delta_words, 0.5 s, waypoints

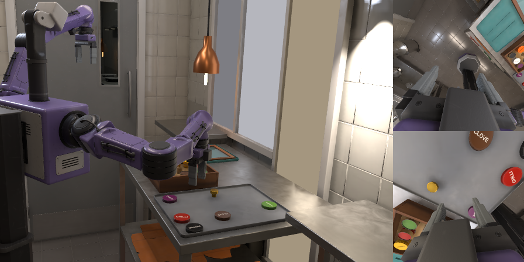R 23 470 1273, 0 100 1, -43 1 -90, 66. L -528 89 1800, 0 100 0, 82 0 -57, 94. Base. Camera 561, 1 22 97, 100 -4 0

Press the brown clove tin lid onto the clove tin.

R right 89 down 28 near 130 tipnear 1 L right 0 B500500500
